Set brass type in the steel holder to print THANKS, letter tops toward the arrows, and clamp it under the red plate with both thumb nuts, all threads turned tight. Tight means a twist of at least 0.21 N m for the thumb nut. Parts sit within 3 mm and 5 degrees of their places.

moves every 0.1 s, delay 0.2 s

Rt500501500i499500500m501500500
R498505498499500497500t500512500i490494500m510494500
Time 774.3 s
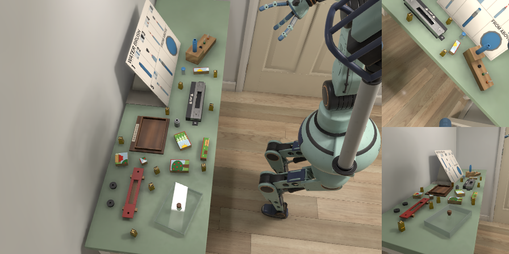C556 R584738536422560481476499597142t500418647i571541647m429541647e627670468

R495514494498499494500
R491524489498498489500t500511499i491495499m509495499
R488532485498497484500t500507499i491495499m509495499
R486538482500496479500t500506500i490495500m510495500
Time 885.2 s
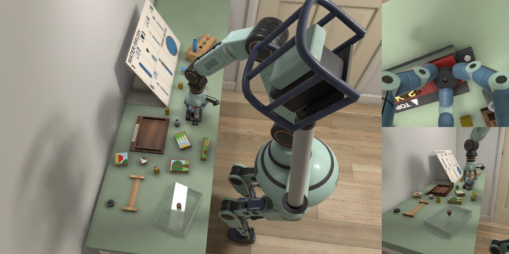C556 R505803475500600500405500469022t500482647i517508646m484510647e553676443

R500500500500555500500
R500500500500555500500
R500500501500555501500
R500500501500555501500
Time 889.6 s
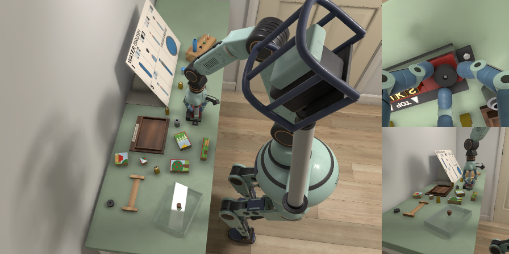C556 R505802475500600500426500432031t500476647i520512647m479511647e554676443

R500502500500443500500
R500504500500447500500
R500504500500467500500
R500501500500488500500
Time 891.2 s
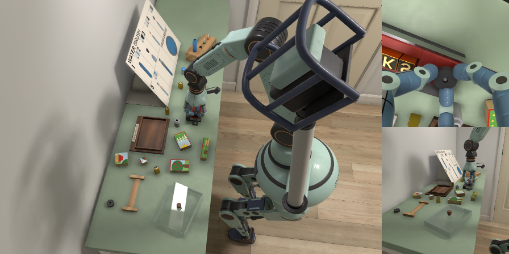C556 R505803475500600500454500411020t500482646i516509646m485510646e553677443

R500499500500557500500
R500500500500557500500
R500500500500558500500
R500500500500558500500
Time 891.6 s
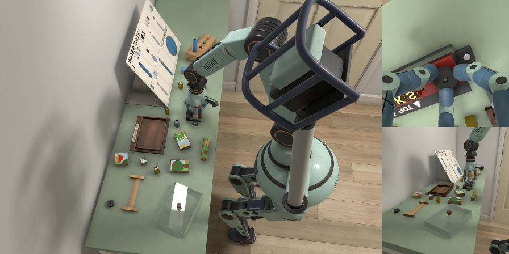C556 R505803475500600500403500477020t500482646i515509646m485510646e553677443

R500500500500557500500
R500500500500557501500
R500500500500555501500i475485483m523482483
R500500500500543500500
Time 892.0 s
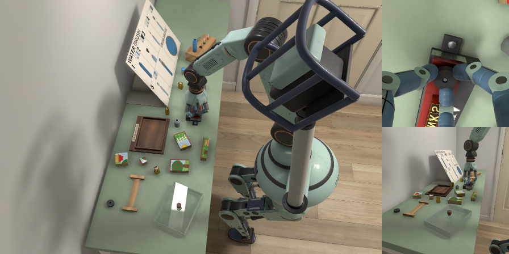C556 R505803475500600500419500559020t500482646i516509646m485510646e553677443

R500500500500529500500
R500500499500523500500
R500500499500521500500
R500500500500521500500i474486483m522481483
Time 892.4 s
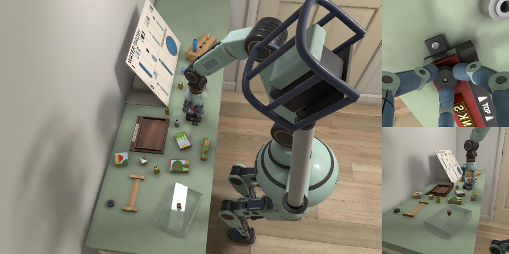C556 R505803475500600500459500591020t500482646i516509646m485510646e553677443

R500499500500521501500
R500499499500522501500
R500500499500521500500i474487483m521479483
R500500499500515500500
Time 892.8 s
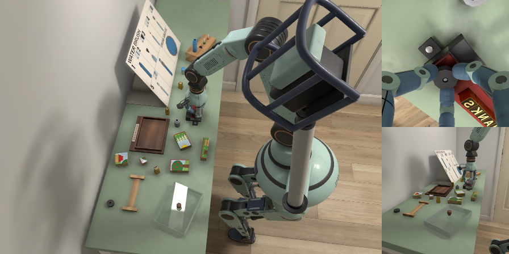C556 R505803475499600500489500599020t500482646i516508646m486511646e553677443

R499499499500510500500
R499499500500508500500
R499499500500507500500i473489483m520477483
R499499499500507500500
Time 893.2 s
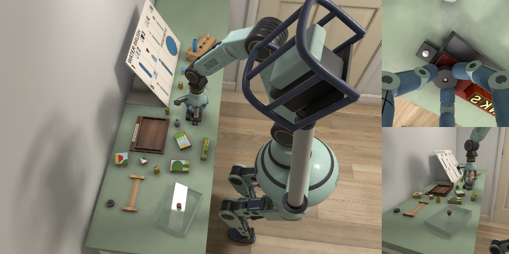C556 R505804475500600500507501600021t500482646i517507646m486511646e553677443

R499499499500507500500
R499499500500507500500m519476483
R499499500501507500500
R499499500501508500500
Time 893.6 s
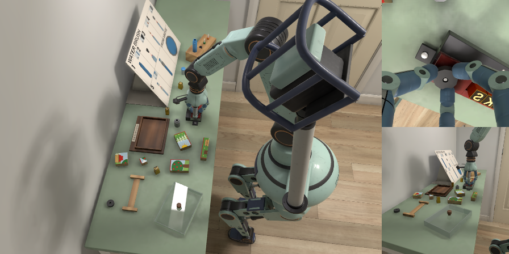C556 R505804475500600499517501599020t500482646i517508646m486511646e553677443

R499499499500508500500t501521488i472490483m519476483
R499499500500507500500
R499499500500508500500
R499499500500514500500t501521489i471491483m521483485
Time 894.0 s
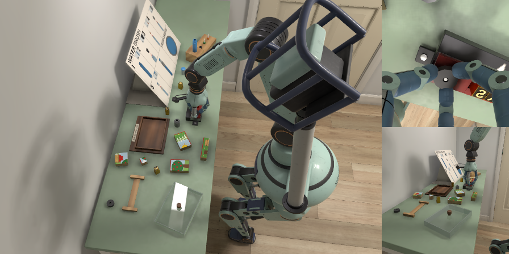C556 R505804475500600500527500596020t500482646i517508646m484505646e553677443

R499500501500519500500t501520489i471490483m523490486
R499499501500521500500
R500500500500498500500
hold
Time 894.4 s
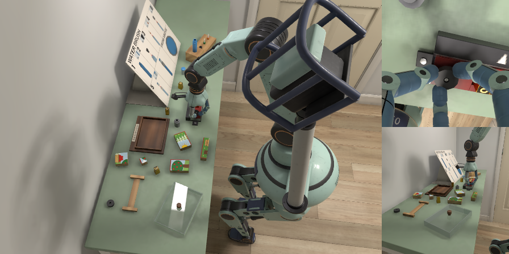C556 R505803474500600500550500587020t500483646i518507646m483503645e553677443

Rt501520489m523490486
Rt501520489i471489482m524492486
hold
R500500501500501500500t501519489m525493486
R500500501500507500500
R500500501500515500500
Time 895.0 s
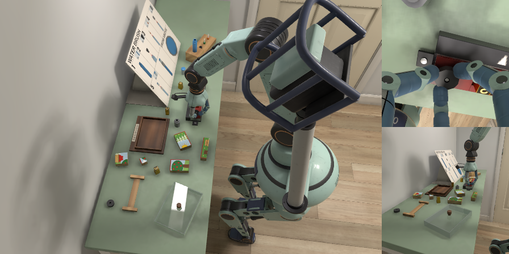C556 R505803474500600500541500591020t500483646i517509646m483503645e553676443

R500500501500520500500t501519490m525493486
R500500501499521500500
R499500502499520500500
R499501502500520500500t501519490i467493481
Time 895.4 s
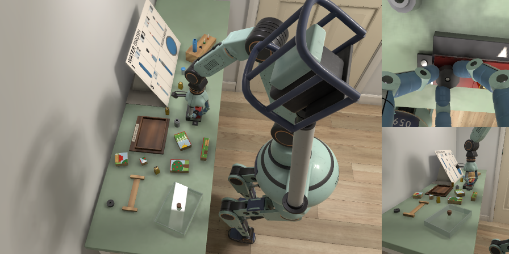C556 R505803474500600500559500580020t500484645i520506647m485507645e553676443

R499501503500516500500
R500500503500511500500t501519489i466496481m522486485
R501500502500509500500t501518490i466497481m523484484
R501500501500508500500
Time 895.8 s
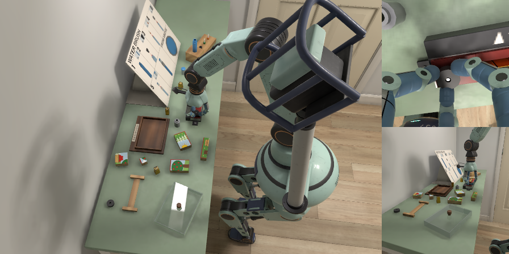C556 R504804474500600500577500564020t500484645i519504646m485511646e553677443

R502500501500507500500t501518490i466499482m523482484
R502500502500507500500t501517491i466500482
R502500501500511500500t501517491i465501482m522481484
R502500501500517500500t501517491m522480484
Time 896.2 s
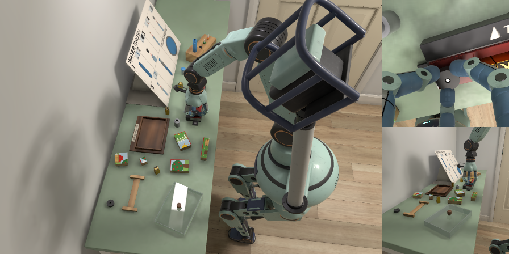C556 R504803474500600500583500555020t500484645i519503646m485511646e553677443

R502500501500520500500t502517491i465502481
R502500501500520500500t502517491i464502481
R502500501501516500500t502517491i464503481m521479484
R502500501501511500500t502516491m521478483
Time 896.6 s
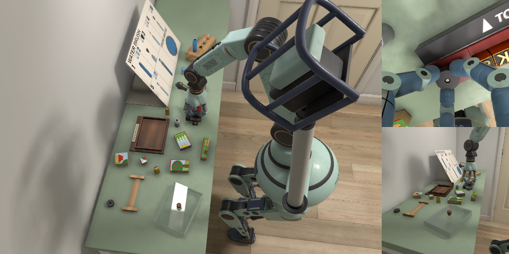C556 R504803474500600499594500534020t500484645i519503645m485511646e553677443

R503500500500508500500t502516491
R501500500500497500500t502517491m521477483
Rt502517491m521476483
Rt502517491
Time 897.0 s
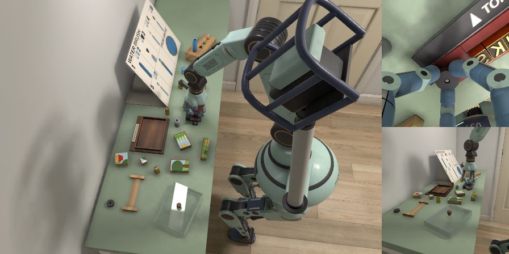C556 R504803474500600500598501521020t500484645i518503645m485512646e553677443

R501500500t502517491
Rt502517491i465503482m521476483
Rt501509496i481498492m513489493
Rt500499500i500499500m501500500
Rt500498500i502501500m498501500
Rt500496500i503503500m496501500
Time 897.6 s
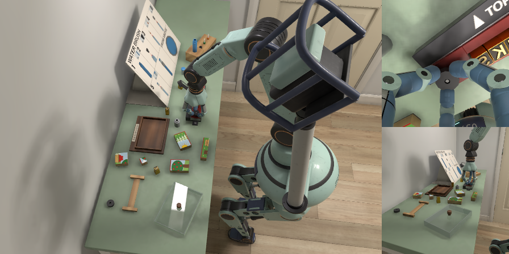C556 R504803474500600500596500526020t500484645i518503646m484512646e553677443

Rt500489500i507508500m490504500
Rt500485500i511511500m487505500
R500495500t500489501i511512501m487504500
R500486500500499500500i511513501m494501500
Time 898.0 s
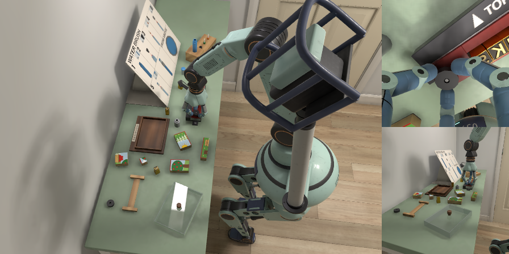C556 R504803474500600500597500526033t500476646i522506645m479515646e553677443

R496477496501494501500i508512501m500499500
R490469488502487504500i501504500
R483468477504480507500i497498500
R478472469506476511500i496496500
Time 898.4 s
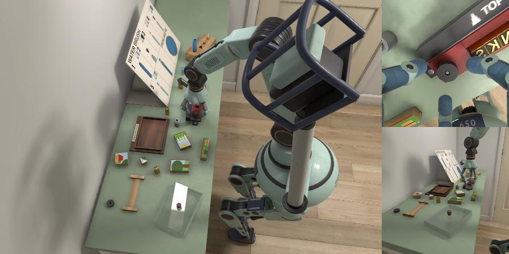C556 R503796473498600501595501532054t500468647i532520646m471517646e559673439

R474478464507473514500i496496500
R472483464508472515500
R471488463508471514500
R470490461509469512500
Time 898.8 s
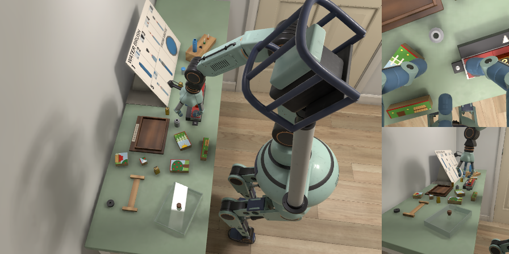C556 R493785460480598508576511564049t500468647i528516646m472516646e570670432

R469492460509467508500
R467494458509465504500
R466496457509464502500
R465498457510463501500
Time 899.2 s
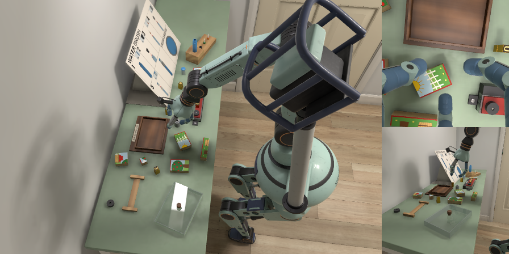C556 R479780443463592507536508593048t500468647i528516646m472516646e569670432

R465500457511462501500
R466501458511462502500
R467503458511463502500
R466504458512463503500
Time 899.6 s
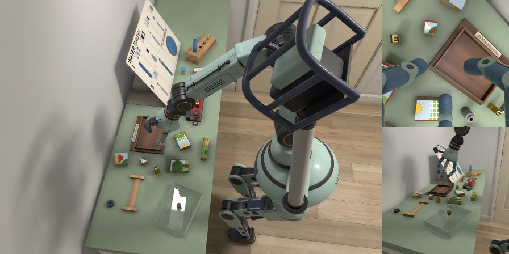C556 R464779425460592501481491598048t500468647i528516646m472516646e558673431

R465506457512463503500
R465508456512463503500
R465511457512464500500
R466512459512467495500
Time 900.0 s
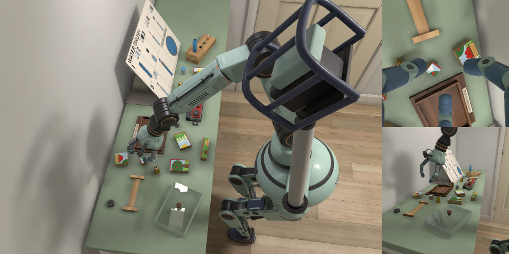C556 R449781407458591495434474570048t500468647i528516646m472516646e544679426

R469513462511470490500
R471515466510473487500
R472517469509476485500
R474520470507478484500
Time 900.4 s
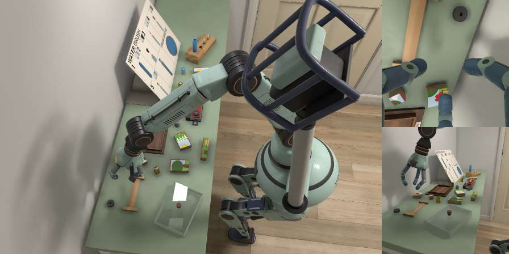C556 R435786390472596494407474526048t500468647i527516646m472516646e525693416

R479524475506480486500
R483528480504482490500
R489526486502486494500
R494520493501491497500
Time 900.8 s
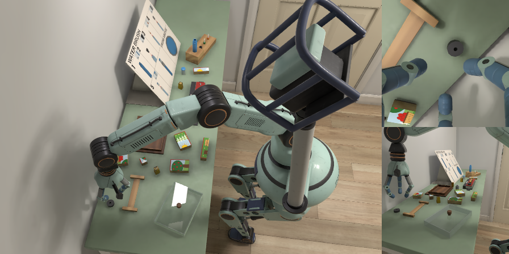C556 R425795378495600498400495493048t500468647i527516646m472516646e507720406

R498512498501495499500
hold
hold
hold
